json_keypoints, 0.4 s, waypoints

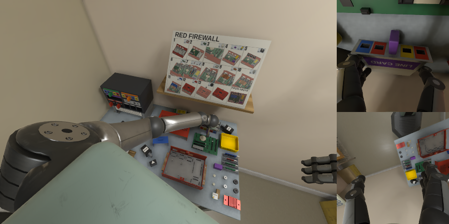R 384 -273 1329, 0 0 -100, 0 100 0, 126, tips 0 -75 145, 23 74 147, 0 74 147, -23 74 147. L 722 82 888, 53 6 -84, -19 98 -5, 115, tips 0 63 145, 23 -74 147, 0 -70 147, -23 -60 146. Base. Camera 119 41 1653, 53 36 -76, 56 -83 0
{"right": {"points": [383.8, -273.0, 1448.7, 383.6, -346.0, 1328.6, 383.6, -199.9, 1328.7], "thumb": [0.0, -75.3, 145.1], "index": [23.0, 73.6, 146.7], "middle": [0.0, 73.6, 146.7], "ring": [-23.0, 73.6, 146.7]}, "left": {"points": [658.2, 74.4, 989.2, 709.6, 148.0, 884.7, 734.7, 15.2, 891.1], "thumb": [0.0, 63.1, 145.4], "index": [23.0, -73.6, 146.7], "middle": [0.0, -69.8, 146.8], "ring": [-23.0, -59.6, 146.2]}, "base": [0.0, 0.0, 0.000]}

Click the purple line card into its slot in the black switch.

{"right": {"points": [383.7, -272.9, 1448.6, 383.5, -346.0, 1328.6, 383.5, -199.9, 1328.5]}, "left": {"points": [657.0, 73.7, 994.0, 711.2, 139.6, 891.0, 733.1, 23.7, 896.0], "thumb": [0.0, 27.4, 146.1], "index": [23.0, -53.6, 152.4], "middle": [0.0, -50.7, 151.5], "ring": [-23.0, -36.5, 147.7]}, "base": [0.1, 0.1, 0.000]}
